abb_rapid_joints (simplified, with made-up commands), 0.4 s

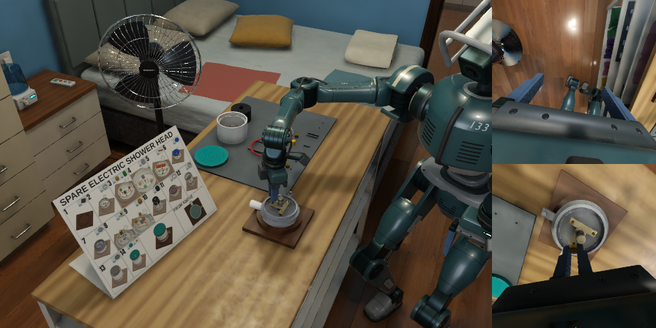R joints 87 43 -83 80 -93 95 -120, 541 -268 902, -1 -1 -100, 41 91 -1, 13. L joints 135 52 -123 103 -64 89 -125, 436 276 1037, 1 0 -100, 22 -98 0, 110. Torso joints 327. Base. Camera 1212 490 1802, -47 -63 -61, -80 60 0
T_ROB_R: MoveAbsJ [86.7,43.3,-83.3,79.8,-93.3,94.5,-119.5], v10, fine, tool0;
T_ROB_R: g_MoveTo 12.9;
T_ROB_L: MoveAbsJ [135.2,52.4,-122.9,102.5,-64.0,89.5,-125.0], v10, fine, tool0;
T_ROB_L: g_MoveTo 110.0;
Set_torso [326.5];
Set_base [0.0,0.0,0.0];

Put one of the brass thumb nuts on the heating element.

T_ROB_R: MoveAbsJ [86.0,43.3,-83.5,79.8,-93.7,93.7,-119.5], v20, fine, tool0;
T_ROB_R: g_MoveTo 9.1;
